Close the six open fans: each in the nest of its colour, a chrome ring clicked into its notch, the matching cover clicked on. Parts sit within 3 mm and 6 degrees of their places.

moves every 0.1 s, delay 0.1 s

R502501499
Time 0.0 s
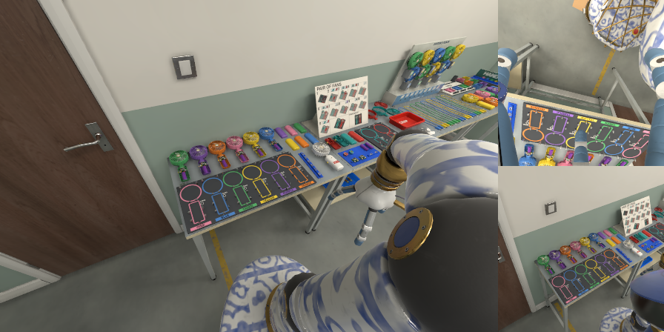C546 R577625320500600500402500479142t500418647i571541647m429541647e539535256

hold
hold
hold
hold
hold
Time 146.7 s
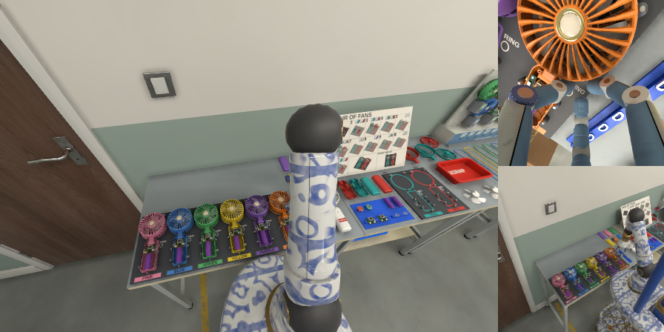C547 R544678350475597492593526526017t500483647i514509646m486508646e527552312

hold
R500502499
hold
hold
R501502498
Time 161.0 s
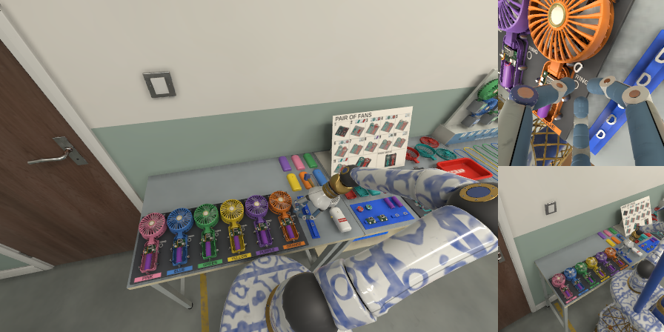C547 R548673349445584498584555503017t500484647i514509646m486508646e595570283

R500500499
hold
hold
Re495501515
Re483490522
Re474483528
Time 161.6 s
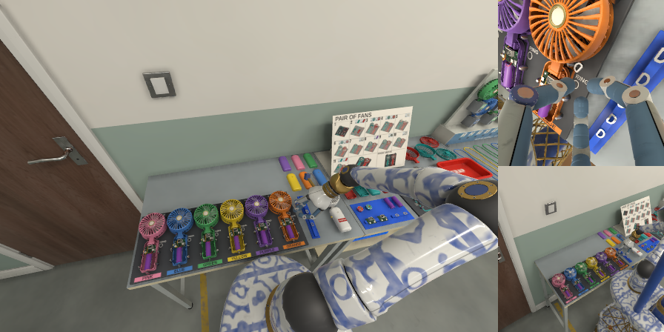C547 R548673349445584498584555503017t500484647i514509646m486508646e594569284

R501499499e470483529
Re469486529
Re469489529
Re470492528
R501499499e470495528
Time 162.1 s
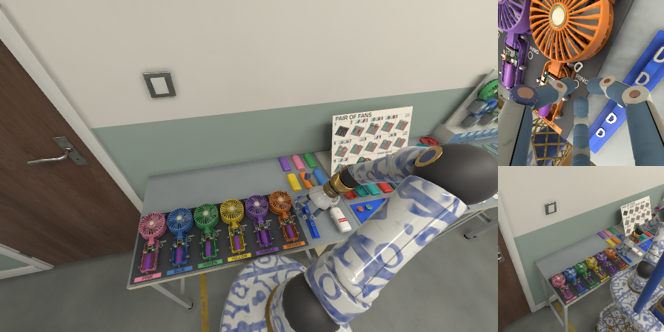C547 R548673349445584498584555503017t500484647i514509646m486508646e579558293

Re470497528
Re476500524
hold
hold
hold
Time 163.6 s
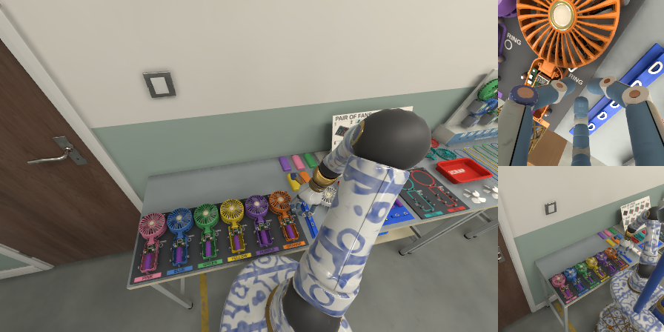C547 R546674350475597494594525521017t500484647i514509646m486508646e552548301

R496502500502492485500
R496502500501492486500
R497504500501494489500
R497505500501496493500
R498504499501498496500
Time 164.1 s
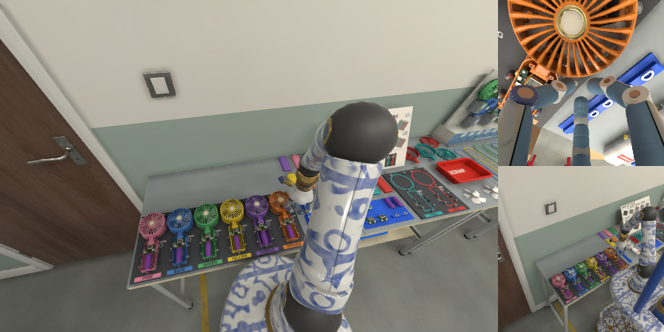C547 R545675351500600495594502534017t500484647i514509646m486508646e540546301

hold
hold
R501501499
hold
R501502498
R501503498
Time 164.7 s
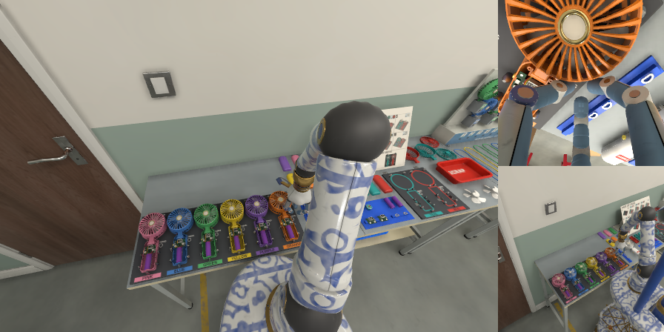C547 R545676351502600496594500535017t500484647i514509646m486508646e538546302

R501504498499501500500
R501504498
R501503498
hold
R500502499
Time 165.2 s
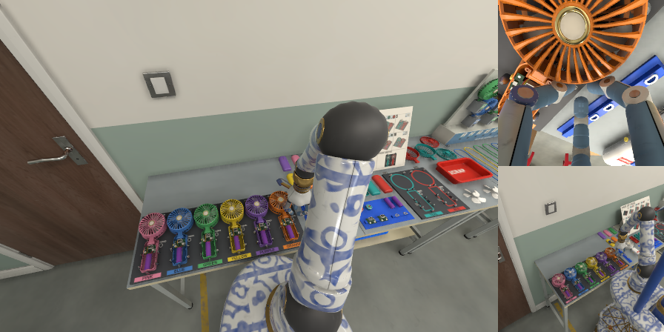C547 R545678350502600495594500534017t500484647i514509646m486508646e538547303

hold
hold
R501501498
R500502498
R500502499
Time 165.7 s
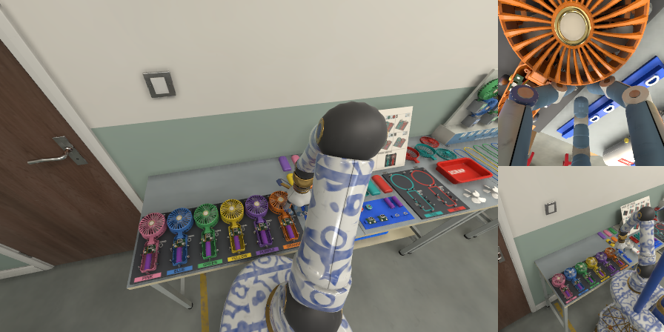C547 R545678350502600495594500534017t500484647i514509646m486508646e538547304

hold
R501502499
hold
hold
hold
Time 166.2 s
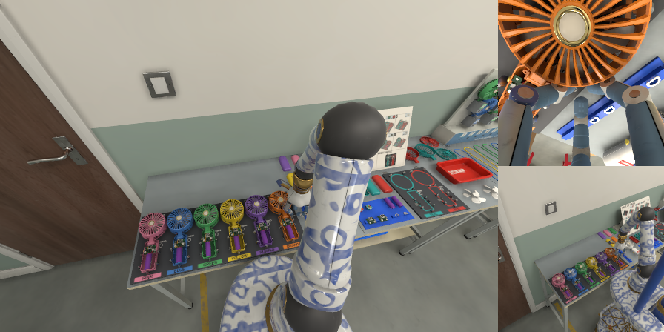C547 R545679350502600495594500534016t500484647i514509646m486508646e538548304

Rt500499500
hold
hold
R500500499
hold
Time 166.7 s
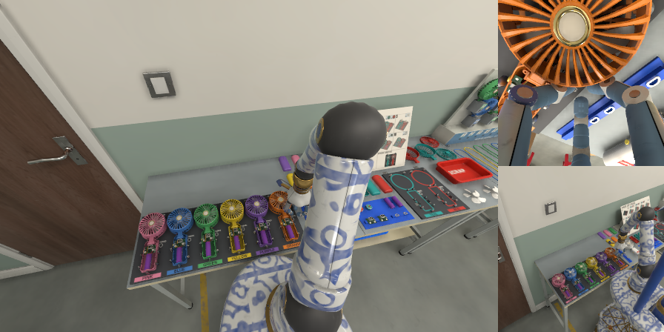C547 R545679350502600495594500534017t500484646i514509646m486508646e538548304

hold
hold
R501501498
hold
R503501498
R505501497
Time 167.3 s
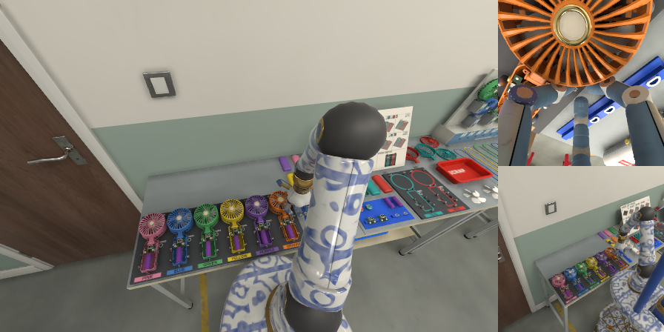C547 R545679350502600495594500534017t500483646i514509646m486508646e538548304

R506501496
R506501496
R506500496
R507500496
R507500496
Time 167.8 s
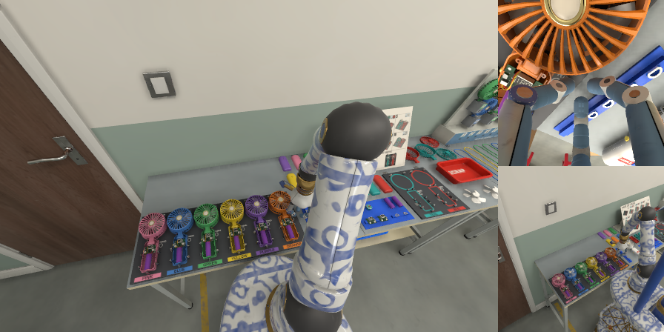C547 R548679349502600495594500534017t500483646i514509646m486508646e540547304

R506501496
R505501497
R505500497
R505500497
hold
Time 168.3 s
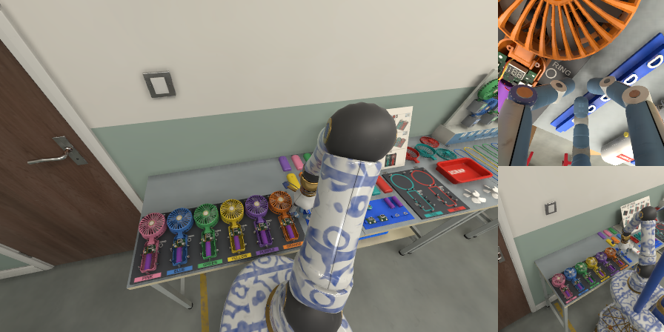C547 R551679348502600495594500534017t500483646i514509646m486508646e541547303

hold
R500498499
R500496498
R501495498500502503500
R501495499500505506500
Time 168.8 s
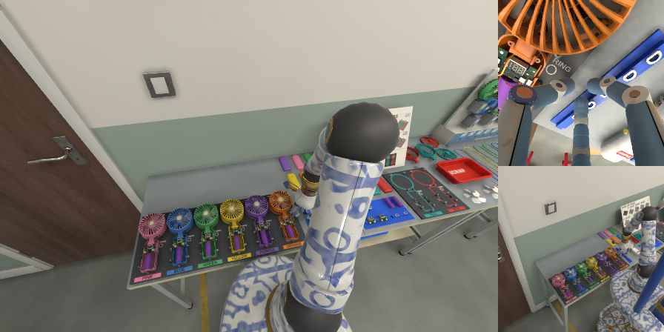C547 R552678347502600495594500534017t500483646i514509646m486508646e541547302

R502496498500508508500
R502498497500510511500
R502499497500511513500
R502499497500511513500
R501499497500511513500
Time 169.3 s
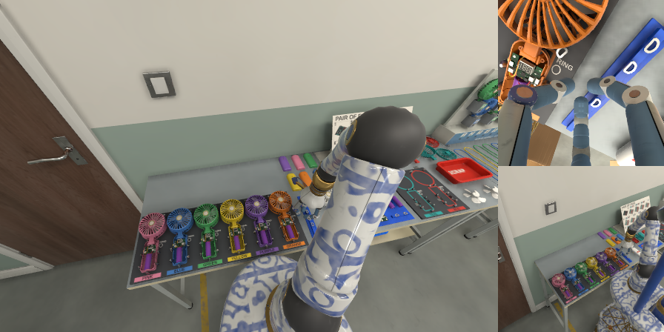C547 R552676347482598496597518517017t500483646i514509646m486508646e549547300

R501499497500512513500
R502500496500512513500
R502500495501512513500
R501499495501511513500
R501500495500511513500
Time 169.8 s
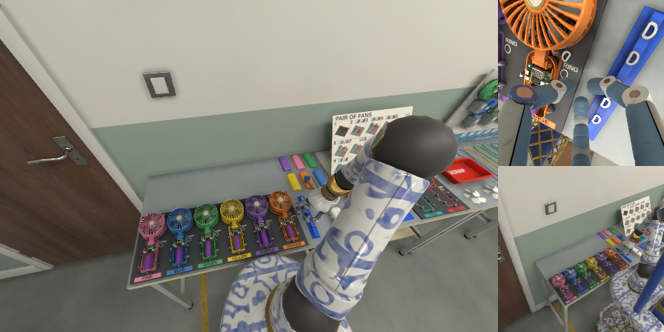C547 R552675346459591503591541496017t500483646i514509646m486508646e559549298

R501500497500508509500
hold
hold
R500501498500500500500
hold
hold
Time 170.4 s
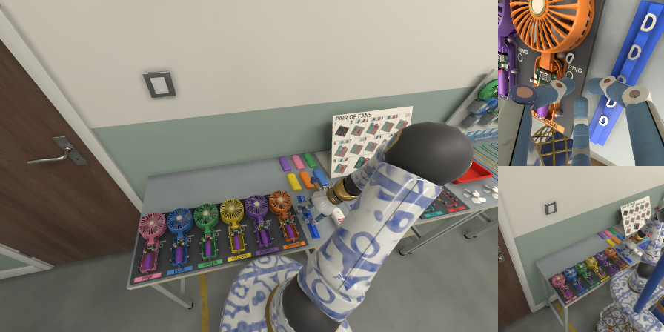C547 R551674346450587507586550488017t500483646i514509646m486508646e565551296

R497500502500495495500
R495500504501490491500
R493500505501488488500
R494499504500488487500
R493499504500487487500
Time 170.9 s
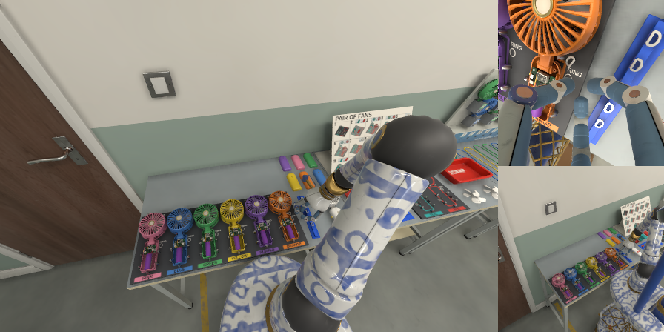C547 R549674347462593501593538502017t500483646i514509646m486508646e559549298

R493500504500487487500
R494500504500487487500
R493500503501487487500
R493502503501487487500
R493504502500488488500
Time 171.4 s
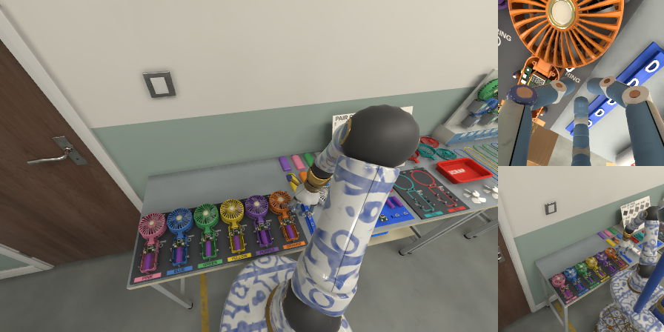C547 R546674350487599495596514525017t500483646i514509646m486508646e546546300

R495506502500491491500
R496508501501495495500
hold
R500502499500499499500
hold
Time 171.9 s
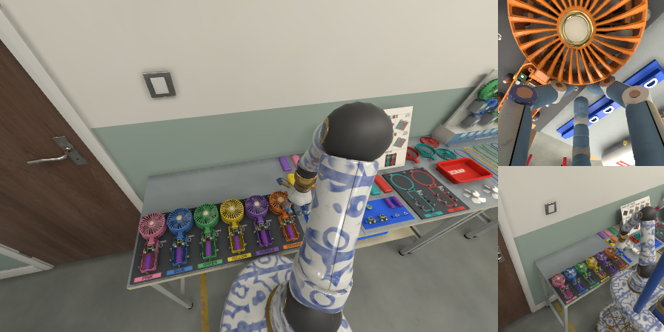C547 R544677351499600495593503536017t500483646i514509646m486508646e539547303

hold
hold
R500502498
R500504498500501500500
R500504498
hold
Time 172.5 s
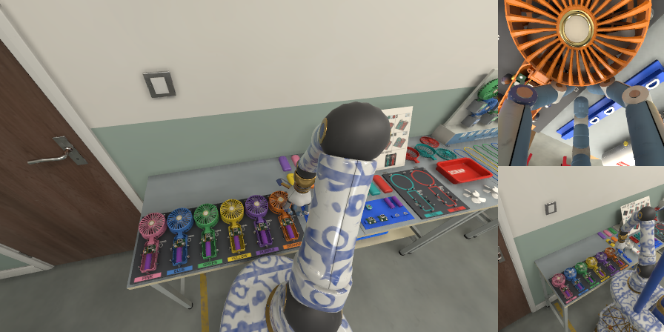C547 R544678350499600495593503536017t500483646i514509646m486508646e539547304

R500502499
hold
hold
R501502498
hold
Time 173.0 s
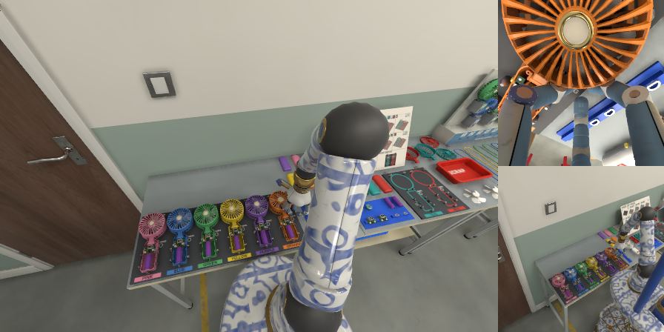C547 R544679351499600495593503536017t500483646i514509646m486508646e539548304

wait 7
R500501499
R500502499t500500501
hold
hold
R501503499
R502503498
R503502498
R504502497
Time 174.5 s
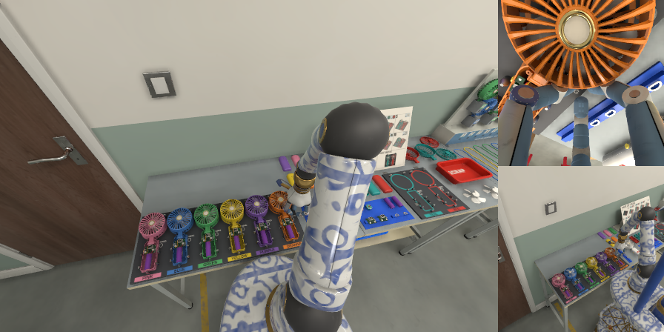C547 R545679351499600495593503536016t500484647i514509646m486508646e540548305

R505502497
R505502497t500498501
R505502497
R506502496t500497501
R506502496
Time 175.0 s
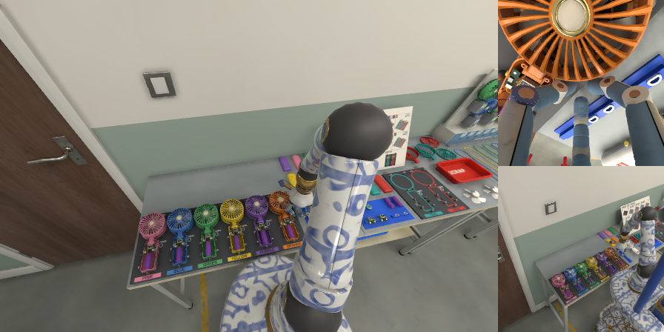C547 R547679350499600495593503536016t500485647i514509646m486508646e540548304

R505502496
R505502496
R505501497t500500499
R505501497t500501499
R505501497
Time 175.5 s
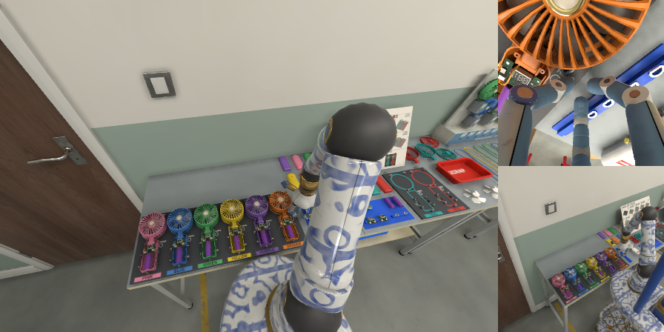C547 R549679348499600495593503536018t500482647i514509646m486508646e542548304

R504501497t500501500
R502501498
R501501499
hold
hold
R500498499
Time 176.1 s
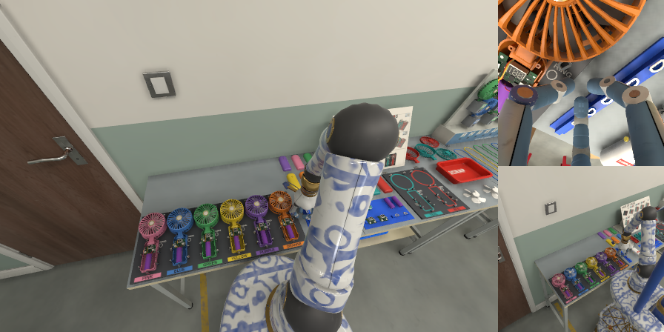C547 R551680348499600495593503536017t500483647i514509646m486508646e542548304

R500495499
R496494501
R492495503
R490498504
R490501503
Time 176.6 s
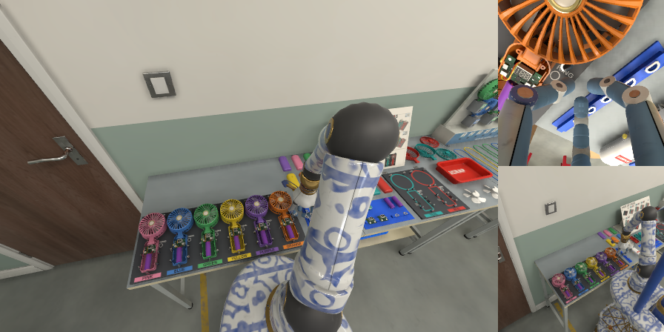C547 R549677349499600495593503536017t500484647i514509646m486508646e541547302

R494504502
R499504500
R501504499
R501504498
R500503499
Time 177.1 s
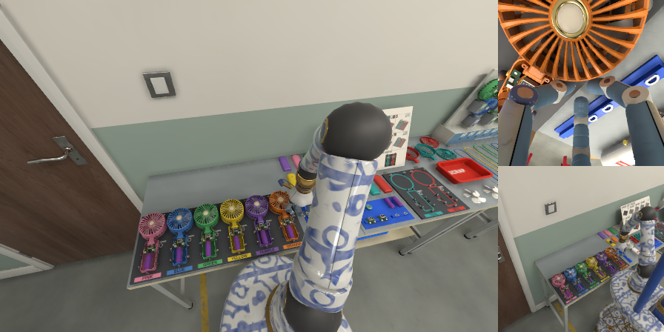C547 R546679350499600495593503536017t500484647i514509646m486508646e540548304

R500502499
R501502498
R502502498
R503502498
R504502498
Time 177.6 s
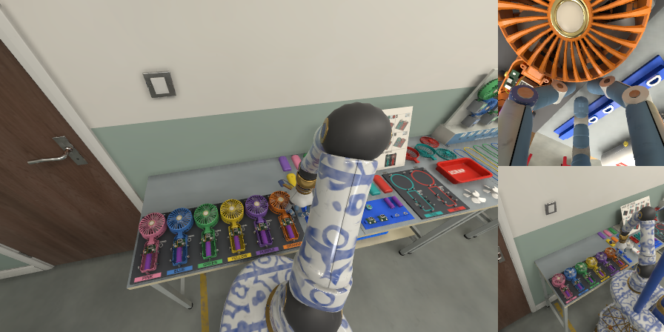C547 R546679350499600495593503536016t500484646i514509646m486508646e540548304

R505502497t500498501
R505502497
R505502497
R505502497
R506502497
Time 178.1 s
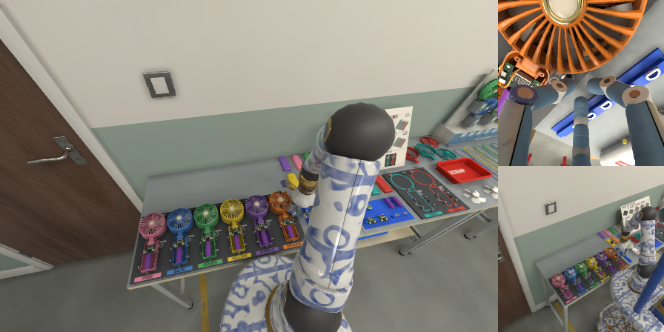C547 R549679349499600495593503536016t500484646i514509646m486508646e541548304

R506502496t500498501
R505502496
R505502497
R503498498t500501500
R502495498500500501500
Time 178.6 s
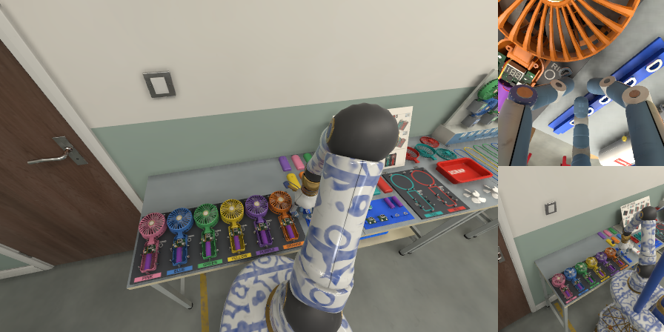C547 R551679348499600495593503536017t500482647i514509646m486508646e542548304

R501494498500503504500
R501495498500507507500
R502496498500509510500
R502497497500512512500
R502498497500513513500
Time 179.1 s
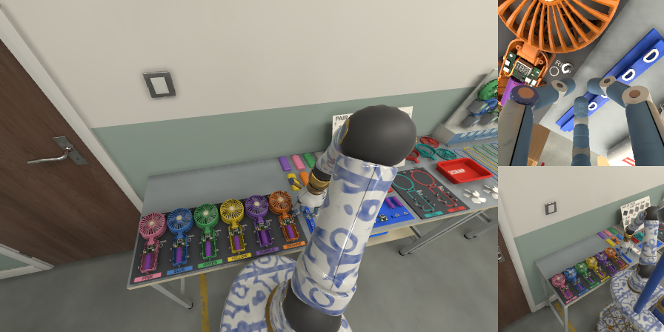C547 R551676348487599495596514525017t500484647i514509646m486508646e547547301

R502499496500512513500
R502500495500513514500
R502500496500513514500
R502500496500512513500
R501500495500512513500
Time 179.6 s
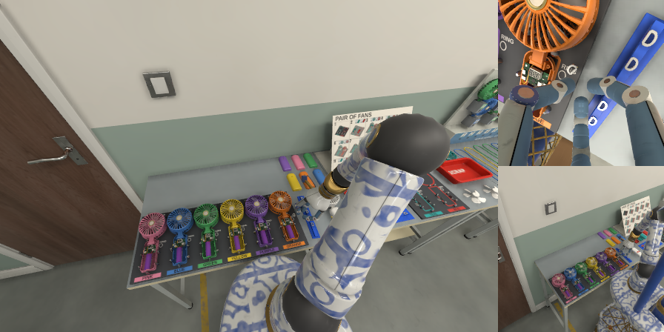C547 R551675347463593501593537502016t500484647i514509646m486508646e558549299

R501500494501513514500
R501500494501512513500
R501500496500507508500
hold
hold
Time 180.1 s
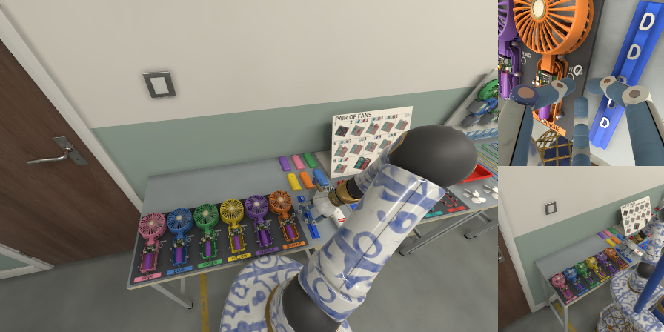C547 R551674346446584509582555486016t500484647i514509646m486508646e567552296

hold
R500501499
R498501500500501499500
R496501500
R495501500500501498500
R496501501500502498500
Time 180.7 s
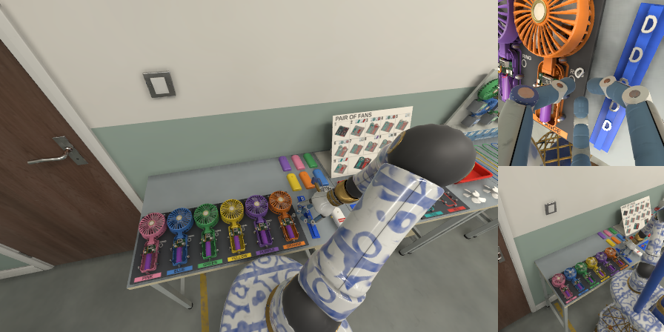C547 R550675346447584510583554485016t500484647i514509646m486508646e567552296

R495501501500502498500
R495501500499501498500
R495501501499501498500
R496501501500502498500
R496501501500502498500
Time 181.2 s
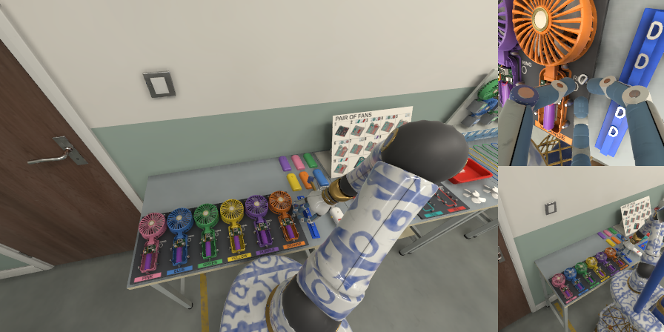C547 R548675347450586510584550482016t500484647i514509646m486508646e564551297

R495502500500502498500
R495502500500501498500
R496502500500501498500
R496503500500501498500
R496504500500501498500
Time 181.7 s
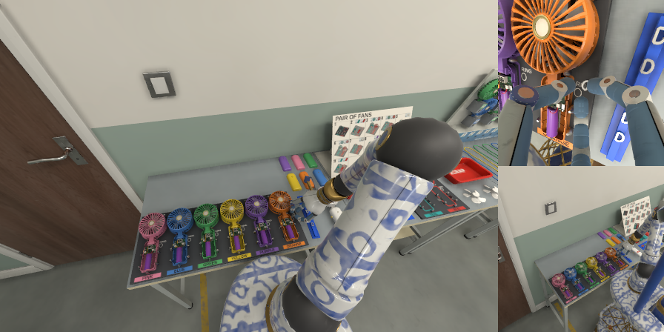C547 R545676348455588511586547479016t500484647i514509646m486508646e561550297

R498504500
R499505499
hold
R500502498
R500502498
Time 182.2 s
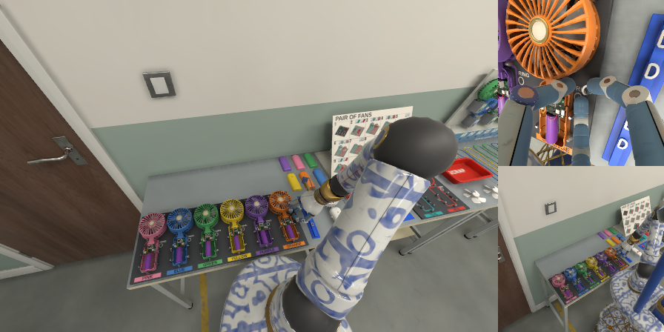C547 R544678349456589511586545479016t500484647i514509646m486508646e561550298

hold
R500502499
hold
R500502498
hold
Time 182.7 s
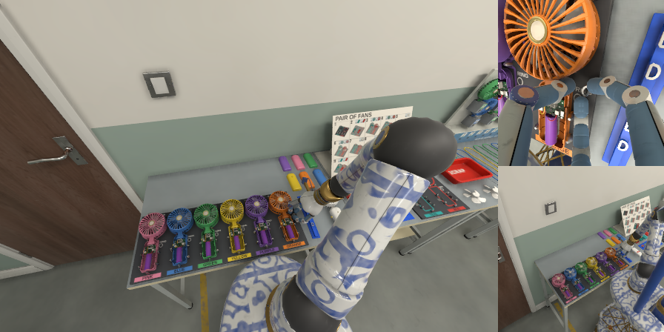C547 R544678349456589511587545479016t500484647i514509646m486508646e561551299

R501502499
R501502499
R500501498
Ri501500501
R500500499m499501501
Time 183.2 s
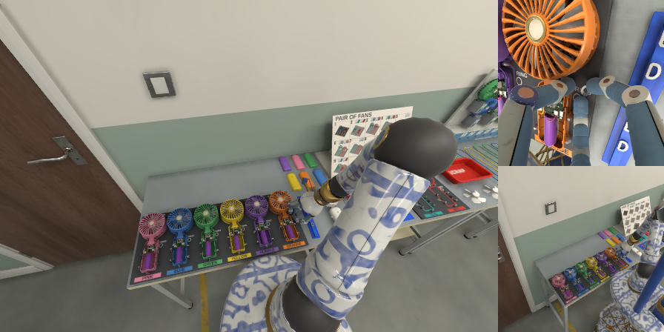C547 R544679349456589511586545479016t500484647i514508646m486508646e561551299

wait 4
R501500498
hold
R501501499t500503500i497499500m503499500
Rt500502499i498499499m502499499
R500501499500499500500t500503498i496498498m504498498
R500501498t500503499i496498499
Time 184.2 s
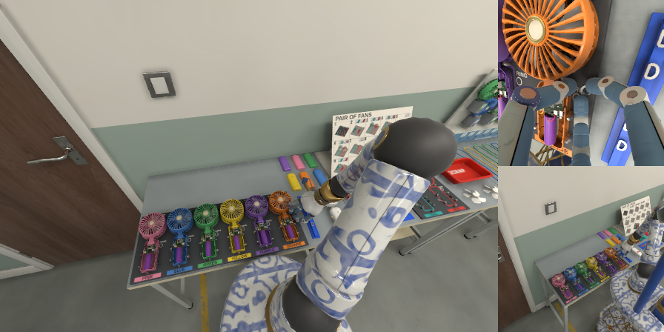C547 R544678349456589511587545479013t500486646i513507647m487507646e561551299

hold
Rt500502501i499499501m502499501
Rt500499500i499499499m501499500
Rt500500501i500500501m499500502
Rt500501500i498499500m500499500
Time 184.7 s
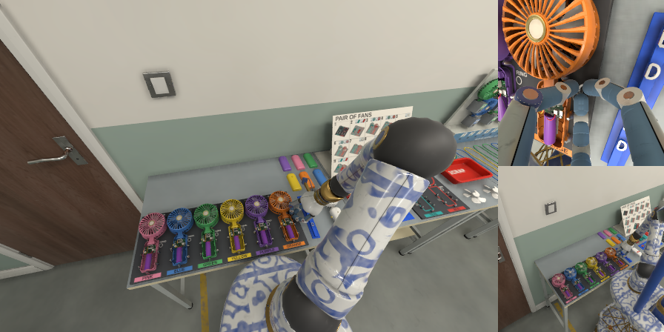C547 R544679349456589511587545479007t500489646i510505646m490506646e561551299

Ri498499499m501499499
Ri499499499m502499499
Ri501501500m501500500
hold
Rt500496500i505503501m497502501
Rt500494501i505503501m495503501
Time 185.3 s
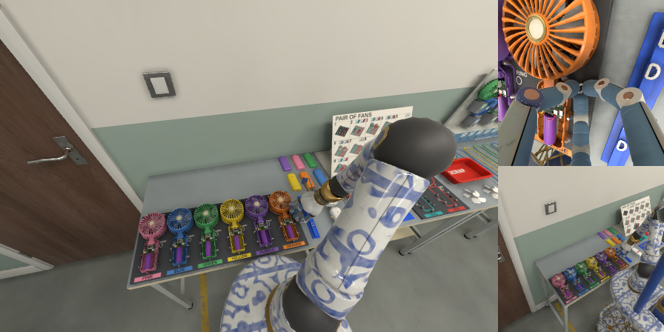C547 R544679349456589511587545479006t500489646i509505646m490505646e561551299

hold
Rt500497500
hold
R500499499
R501497499
R502494498
